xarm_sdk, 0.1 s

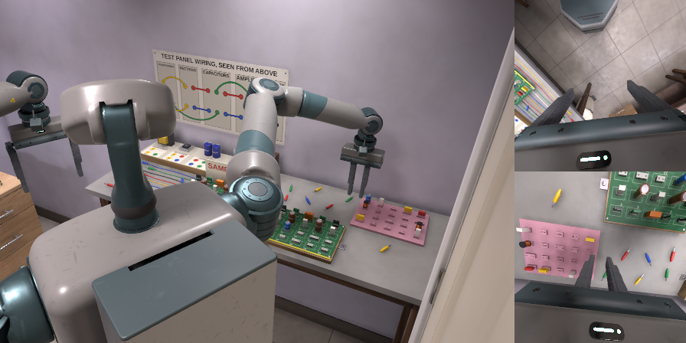R 238 -804 95, -1 1 -100, 90 45 0, 27. L 623 28 254, 0 0 -100, 0 100 0, 128. Base. Camera -440 150 837, 68 -53 -51, -61 -80 2
right.set_servo_cartesian([238.1, -803.5, 94.6, 180.0, -0.7, 116.5])
right.set_gripper_position(181)
left.set_servo_cartesian([623.4, 27.7, 253.9, 179.9, -0.1, 180.0])
left.set_gripper_position(850)
base.move(0.0, 0.0, 0.0)

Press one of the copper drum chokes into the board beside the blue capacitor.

right.set_servo_cartesian([227.8, -848.8, 80.0, 180.0, -0.1, 116.5])
left.set_servo_cartesian([623.5, 27.6, 253.8, 179.9, -0.2, 180.0])
